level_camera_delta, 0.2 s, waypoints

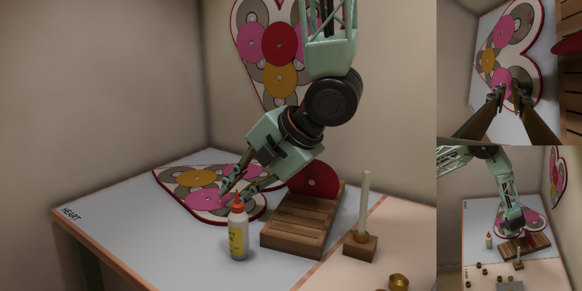R 9 365 712, -53 73 43, 57 68 -46, 20. Camera 411, -2 32 95, 100 6 0

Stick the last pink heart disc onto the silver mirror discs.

R488493510500500500500
